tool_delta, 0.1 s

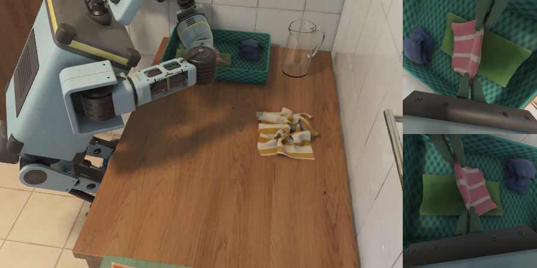R 2 933 1459, 23 89 39, 95 -29 9, 4. L -12 927 1569, 31 94 -10, -95 30 -10, 6. Base. Camera 1021, 0 70 72, 100 0 0

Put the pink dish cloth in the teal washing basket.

R493468517494500497496 L497532519507501501499 B500500500
